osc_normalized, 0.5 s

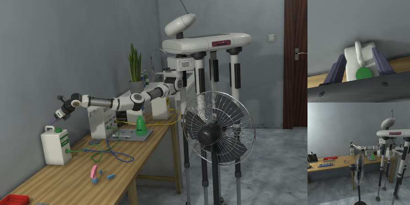R 1058 88 268, 67 -46 -58, -56 -83 1, 54. Base. Camera 946 1981 786, -26 -93 -25, -95 29 -9

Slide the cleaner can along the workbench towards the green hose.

[0.129, -0.086, -0.218, 0.005, -0.004, -0.001, 0.01, 0.000, 0.000, 0.000]
